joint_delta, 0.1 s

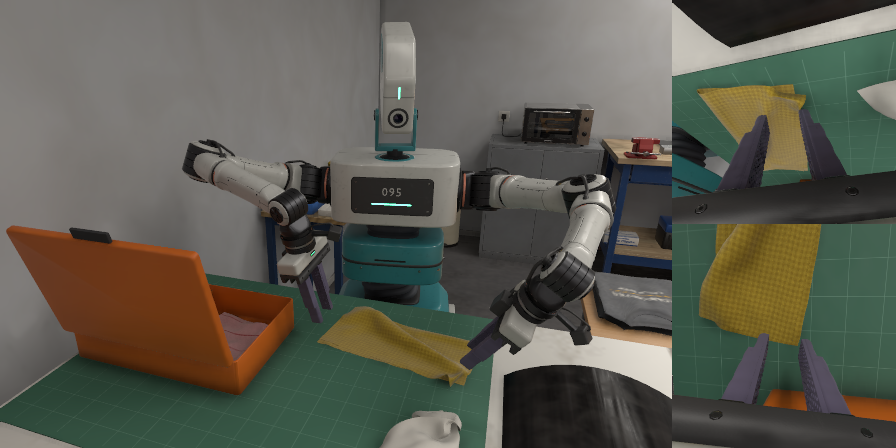R joints 118 41 -114 108 -57 74 -15, 395 -130 80, -15 20 -97, 94 -29 -20, 36. L joints 106 35 -117 63 -37 89 94, 500 185 76, -34 -46 -82, 92 -33 -19, 36. Torso joints 403. Base. Camera 1318 81 629, -92 -18 -34, -18 98 -1

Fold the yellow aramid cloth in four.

R502494517490500520448500 L534517503560465480480500 B500500500
